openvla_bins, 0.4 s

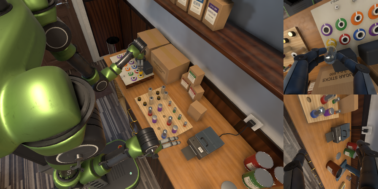R 122 270 777, 65 23 72, 67 -62 -41, 126, tips 0 -75 146, 12 74 147, -12 74 147. L -11 -222 1184, 2 64 77, -4 -77 64, 23, tips 0 21 145, 12 -18 146, -12 -20 146. Base. Camera 996, -2 -59 -81

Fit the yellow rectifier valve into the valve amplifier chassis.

128 128 128 128 128 128 255 128 128 128 128 128 128 128 128 128 129 137 139 128 126 125 16 128 128 128 128 128 128 128 128 128 128 128 128
